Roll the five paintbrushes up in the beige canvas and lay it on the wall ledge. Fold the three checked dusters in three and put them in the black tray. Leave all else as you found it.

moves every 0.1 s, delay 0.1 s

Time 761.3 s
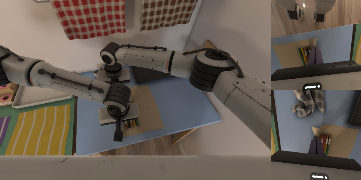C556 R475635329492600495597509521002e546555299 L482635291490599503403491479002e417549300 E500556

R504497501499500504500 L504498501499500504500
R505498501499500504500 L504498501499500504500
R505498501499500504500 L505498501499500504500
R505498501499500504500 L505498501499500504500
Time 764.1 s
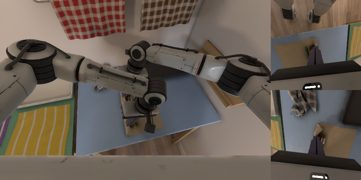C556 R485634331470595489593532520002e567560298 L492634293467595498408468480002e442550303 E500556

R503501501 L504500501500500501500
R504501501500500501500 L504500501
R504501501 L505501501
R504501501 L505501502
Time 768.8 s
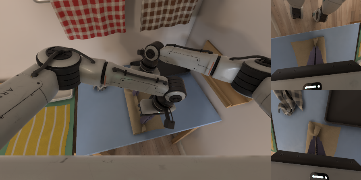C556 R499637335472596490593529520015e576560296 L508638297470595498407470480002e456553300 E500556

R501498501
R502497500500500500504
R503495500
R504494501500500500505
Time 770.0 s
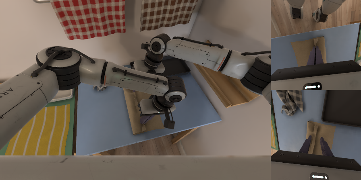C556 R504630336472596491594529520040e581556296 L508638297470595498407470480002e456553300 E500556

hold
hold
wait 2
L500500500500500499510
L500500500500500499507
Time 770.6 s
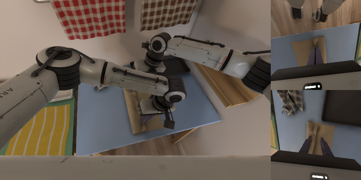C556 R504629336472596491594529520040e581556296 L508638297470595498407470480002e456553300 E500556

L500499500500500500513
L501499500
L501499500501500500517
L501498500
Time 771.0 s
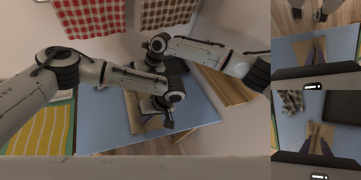C556 R504629336472596491594529520040e581556296 L508637297471596498406471480012e455552300 E500556

L501496500
L503494501
L504492501500500500505
L504490501
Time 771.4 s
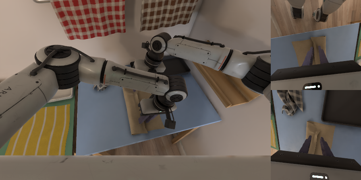C556 R504629336472596491594529520040e581556296 L509636297471596499406471480022e456552300 E500556

L503489501500500500503
R500500500500500499500 L500489501
R500499500500500499505 L495489501500500498500
R499499500501500498500 L485489502501500497500
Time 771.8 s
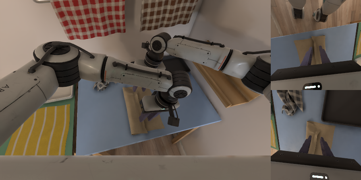C556 R504629336473596491594529520040e581556296 L510631297471596499406471480030e456549301 E500556

R499499499501500497510 L475491503502500496500e466489507
R499499498501500497500 L468492503502500495500
R499498499502500497505 L463492503502500494500
R499498499502500496500 L462492502502500494500
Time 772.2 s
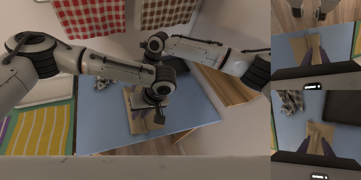C556 R503629335476597492595525521050e580555297 L500627298477597502405478479030e442545303 E500556

R499499498502500496505 L461492502502500494500
R498499497502499497500 L461492503502500495500
R498499495502500497504 L461493505502501496500e450489487
R498501493501500496500e495494503 L460495506501500496500
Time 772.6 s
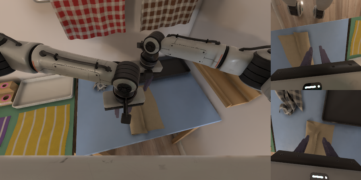C556 R503628335481598495596519522060e578553298 L483623300487599505403489479030e418542301 E500556

R498502490501500496504 L458497507501500497500
R496502488501500496500 L457498508501500498500
R496502486501500496504 L458498508500500499500
R497502486500500496500 L458498509500500499500
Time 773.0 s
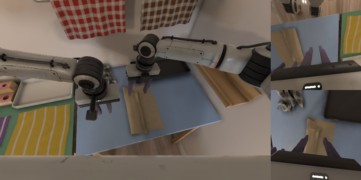C556 R502629330487599497597513522068e577551299 L465621303493599508402494479030e396538292 E500556

R497503486500500497504 L457499509500500499500
R496503486501500497500 L457499509500500499500
R496503486501500496505 L457498509500500499500e470492466
R496503486501500496500 L457498509501500499500
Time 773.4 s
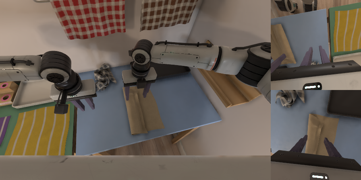C556 R500630324492600498597508522076e575551299 L446620307495600508402497480030e380537277 E500556

R496503486501500496504 L458498508501499499500
R497502487500500497500 L463498508500499499500
R498502489500500497500 L468499507500500499500
R498502492 L477500505
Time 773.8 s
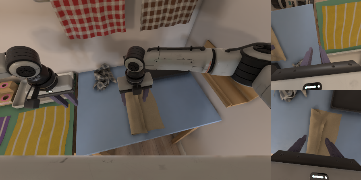C556 R498630318498600499598502522085e571552300 L428619311498600508402500479030e370535263 E500556

R499501495500499499500 L486500502
R500500498 L494499501500500500500
R500500500
hold
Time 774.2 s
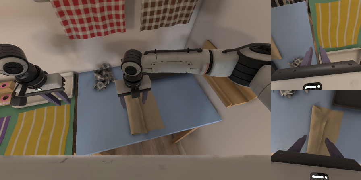C556 R498631316500600499597500523085e570552300 L421619313499600508402500479030e367535258 E500556

hold
R500501500
R500503500
R500507500500501500500
R500509499
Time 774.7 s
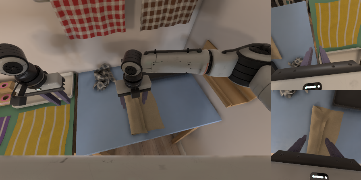C556 R498632316500600499597500523085e570552300 L421619313499600508402500479030e367535258 E500556

R500511499501501500500
R500513499501501500503
R500512499
R500511500
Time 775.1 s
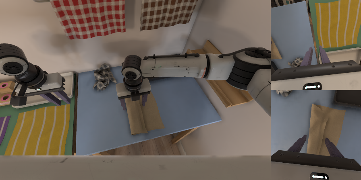C556 R498637316500600500598500521085e569555299 L421619313499600508402500479030e367535258 E500556

R500509500
R500507500
R500505500
R500504500
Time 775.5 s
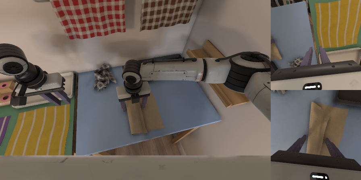C556 R498641316500600500598500521088e569557299 L421619313499600508402500479030e367535258 E500556

R500503500
R500503500
hold
R500501500
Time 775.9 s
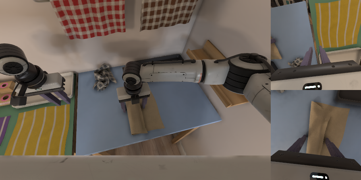C556 R498642315500600500598500521088e569558298 L421619313499600508402500479030e367535258 E500556

hold
hold
R500500500500501500495
R499500499
R498500499
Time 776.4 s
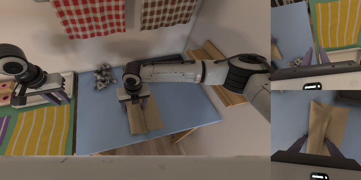C556 R498642315500600500598500520087e569558298 L421619313499600508402500479030e367535258 E500556

R498500499500499500496
R498500500
R498500500500500500496
R498500500
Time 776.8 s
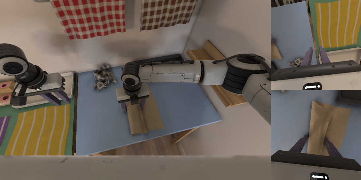C556 R497642315500600500598500521075e568558298 L421619313499600508402500479030e367535258 E500556

R498500499500500500496
R498500499
R498500499500500501496
R498500500
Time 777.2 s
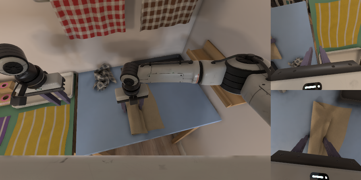C556 R496642315500600500598500521067e567558299 L421619313499600508402500479030e367535258 E500556

R498500500500500500496
R498500499
R498500499500500500496
R498500499
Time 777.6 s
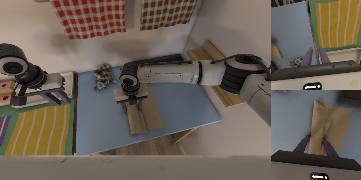C556 R495642315500600500598500521059e567558298 L421619313499600508402500479030e367535258 E500556

R498500500500500500496
R498500500e497497501
R498500499500500500496
R498500499
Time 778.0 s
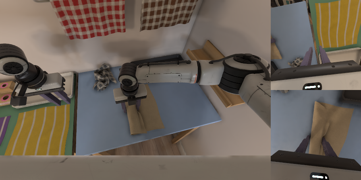C556 R494642314500600500598500521051e566558299 L421619313499600508402500479030e367535258 E500556

R498500499500500500496
R498500500
R498500500500500500496
hold
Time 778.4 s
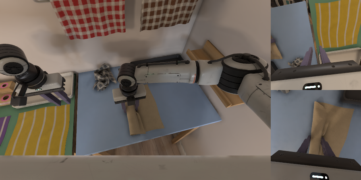C556 R493643314500600500598500521043e565558299 L421619313499600508402500479030e367535258 E500556

R499500500500500500496
hold
R500500500500500500496
hold
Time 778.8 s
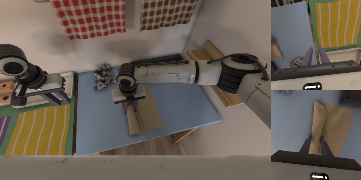C556 R493643314500600500598500521039e564558299 L421619313499600508402500479030e367535258 E500556

R500501500500500500497
hold
hold
hold
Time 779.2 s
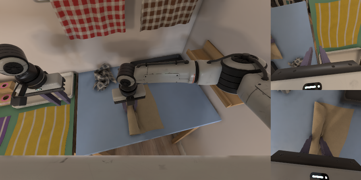C556 R493642314500600500598500521035e564558299 L421619313499600508402500479030e367535258 E500556

hold
hold
hold
hold
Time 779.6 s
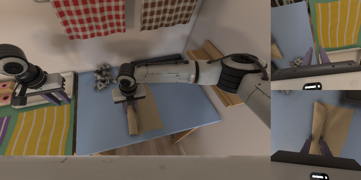C556 R493643314500600500598500521035e564558299 L421619313499600508402500479030e367535258 E500556

hold
hold
hold
hold
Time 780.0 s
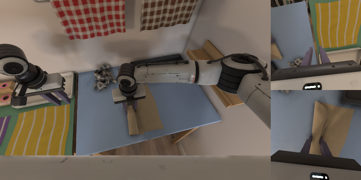C556 R493643314500600500598500521034e564558299 L421619313499600508402500479030e367535258 E500556

hold
hold
hold
hold
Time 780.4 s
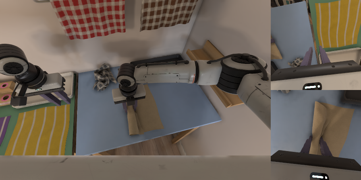C556 R493643314500600500598500521034e564558299 L421619313499600508402500479030e367535258 E500556

hold
hold
hold
hold
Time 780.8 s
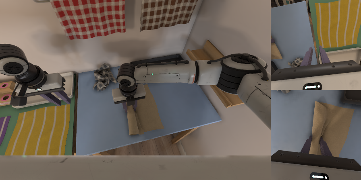C556 R493643314500600500598500521034e564558299 L421619313499600508402500479030e367535258 E500556

hold
R500500500500500500497
hold
hold
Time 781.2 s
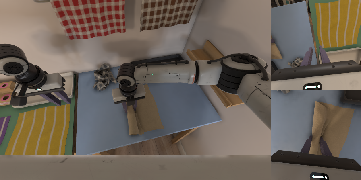C556 R493643314500600500598500521034e564558299 L421619313499600508402500479030e367535258 E500556

hold
hold
hold
R500500500500500500497
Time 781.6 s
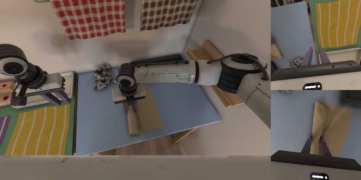C556 R493643314500600500598500521031e564558299 L421619313499600508402500479030e367535258 E500556

R500500500500500500496
R500500500500500501500
R499500500500500502500
R498500499499500504500
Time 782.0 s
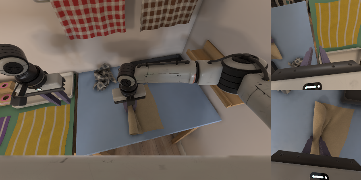C556 R493643314499600500598501521028e565558299 L421619313499600508402500479030e367535258 E500556

R496499499498500507500
R495499499497500510500
R493498498496500513500
R492498497496500515500
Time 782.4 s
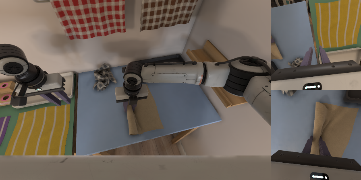C556 R491642314487599497597513520027e570559298 L421619313499600508402500479030e367535258 E500556

R492497498496500516500
R492496498496500516500
R492497498496500516500
R493497498496500516500
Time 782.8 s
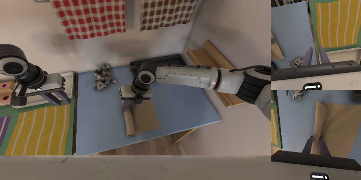C556 R487641313464593491591537519027e580564294 L421619313499600508402500479030e367535258 E500556

R493497499497500515500
R492497498497500515500
R492497498496500516500
R493497499496500516500
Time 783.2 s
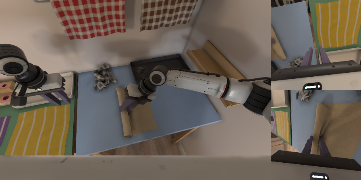C556 R484639312443581487579558517027e587570288 L421619313499600508402500479030e367535258 E500556

R493497498496500515500
R493498498496500515500
R493498499497500514500e503514487
R494498499498501512500
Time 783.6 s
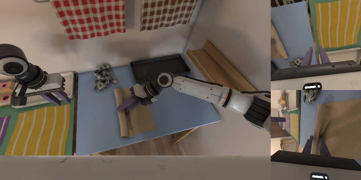C556 R481638311426565482564576513027e591577281 L421619313499600508402500479030e367535258 E500556

R496499499498501508500
R498500499498500505500
hold
R499500499500500501500
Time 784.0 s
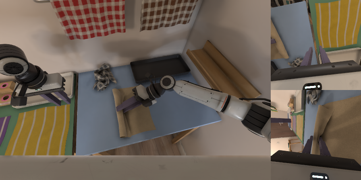C556 R480638311419556481555583510027e591582277 L421619313499600508402500479030e367535258 E500556

hold
hold
hold
hold
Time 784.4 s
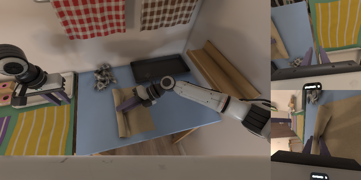C556 R480638311419555481554583510027e591582277 L421619313499600508402500479030e367535258 E500556

hold
hold
hold
R501499500
R503497501
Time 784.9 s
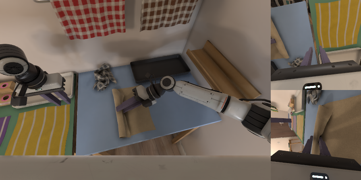C556 R480638311419555481554583510027e591582277 L421619313499600508402500479030e367535258 E500556

R504496501
R505496501
R505495502
R506494503500500499500 L501500499
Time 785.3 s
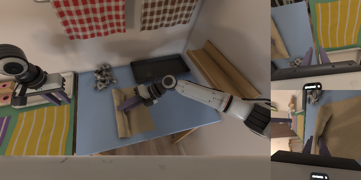C556 R481636311419555481555583510027e592581277 L421619313499600508402500479030e367535258 E500556

R507494503500500497500 L503500498
R509493503501500495500 L506500496
R510491505502499493500 L509500495
R512491507502499491500 L512500494
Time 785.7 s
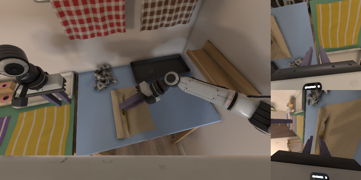C556 R484633313421559482558581511027e594578278 L422619312499600508402500479030e367535258 E500556

R512491507502500490500 L514500493
R512492508503500489500 L516499492
R512493509503500488500e499479514 L518499492500500499500
R511495510502500488500e496479514 L523501492
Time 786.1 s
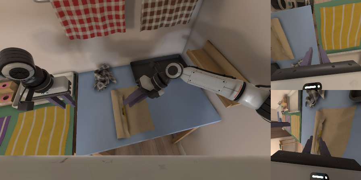C556 R490629316431571484569571514027e596571282 L428619309498600509402500479030e369536261 E500556

R509498511502499488500 L528502492500500498500
R509500511502499487500 L532502492500500498500
R508501512503499487500 L534501492501500497500e515501522
R509502513503500486500 L535501492501500497500
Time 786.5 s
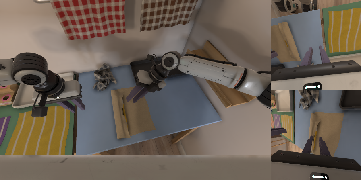C556 R494628320446583486581556517027e593563289 L440620305501600509402502479030e373537268 E500556

R509501513503500486500 L535501492500500497500
R508501513503500487500 L536502492500500497500
R508502513503500487503 L535502492500500497500
R509502512503499486500 L535501492500500497500
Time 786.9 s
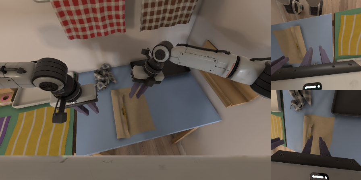C556 R498629326464593490591537519027e586557294 L456620301504599509402506479030e381538279 E500556

R509501512503499486500 L535501493500500497500e522505521
R509501513503500487500 L535502492500500497500e525503521
R508502513502500487500 L535502492501500497500
R507501512502500488500 L535503494
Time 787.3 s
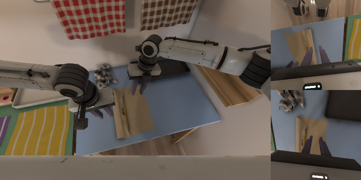C556 R502629331482598493596520521030e577552298 L469621298508599509403510479030e392540288 E500556

R506501509503500490500 L535504496500500498500
R505501507502500493500 L535505498499500500500
R503501504501499495500 L535506500499500502500
R501500502 L535508503499500503500
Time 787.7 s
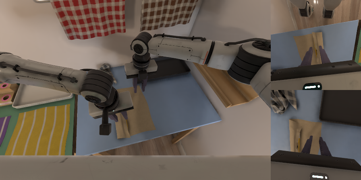C556 R505630336499600496598502521030e569550300 L487623295509599509403511479030e406544297 E500556

L534510505499500503500e543506512
L535510505498500503500e543503510
L534509505498500504500
R500501500 L531509505499500503500
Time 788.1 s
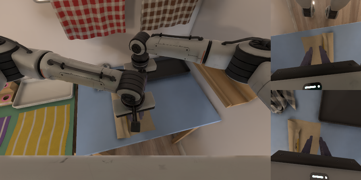C556 R505630336501600496598500522030e568550301 L502627297504600507403505478030e426547302 E500556

R500502500 L527510504500501502500
R500506500 L519510503500501502500
R500508500 L512511502
R500510500e498501500 L506511502500500500500
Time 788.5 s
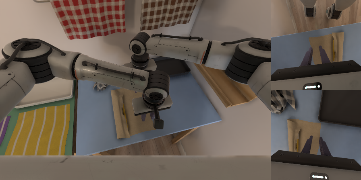C556 R505631336501600496598500522030e568550301 L514631298499600505402500479030e441550303 E500556

R500511500 L503511501
R500510500 L502510500
R499509499 L502508500
R500506500 L501506501
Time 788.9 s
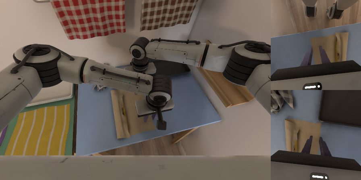C556 R505636336501600496598500522030e567551300 L516636299498600505402500479030e444553302 E500556

R500503500 L500504500
hold
L500500500
hold
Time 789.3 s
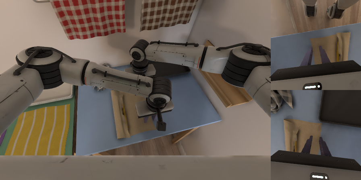C556 R505638336501600496598500522030e567552300 L516638299499600505402500479030e444554301 E500556

hold
R500501500 L500501500
R500502500 L500502500
R500504500 L500503500
R500505500500501500500 L500505500
R500507500 L500506499
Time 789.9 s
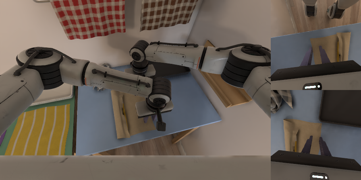C556 R505638336501600496598500522030e566553300 L516639299499600505402500479030e444554301 E500556

R500508500 L500507499
R500507500 L500506500
R500505500 L500505500
R500504500 L500504500
